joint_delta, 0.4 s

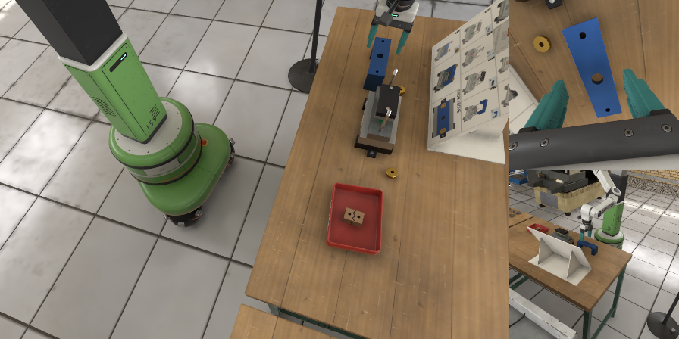R joints -74 61 81 69 -61 -87 -83, 784 313 938, 0 -1 -100, -100 -1 0, 73. Torso joints 568. Base. Camera 811 -501 1561, -28 40 -87, 90 43 -8

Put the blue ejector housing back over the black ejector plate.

R499488495487520509446500 B500500500
